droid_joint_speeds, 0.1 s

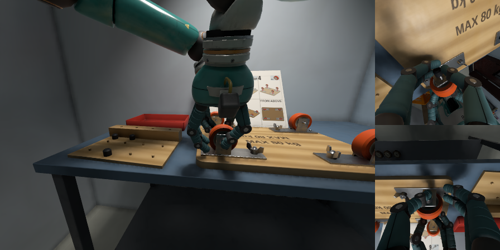R joints 117 44 -84 123 74 -85 14, 433 -14 59, 34 0 -94, -3 100 -1, 22, tips 0 -20 146, 12 19 146, -12 19 146. L joints 122 36 -96 71 -51 72 -66, 521 -36 61, -25 -27 -93, -41 -84 36, 5, tips 0 15 146, 12 -2 144, -12 -14 146. Torso joints 401. Base. Camera 190 12 157, 96 12 -25, 13 -99 0

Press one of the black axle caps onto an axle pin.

[0.00, 0.00, 0.00, 0.00, 0.00, 0.00, 0.00, 0.82, 0.000, 0.000, 0.000, 0.000, 0.000, 0.000, 0.000, 0.000, 0.000, 0.02, 0.05, 0.00, 0.17, -0.02, -0.07, 0.10, 1.00, 0.000, 0.000, 0.000, 0.000, 0.000, 0.000, 0.000, 0.000, 0.000, 0.000, 0.000, 0.000, 0.00]
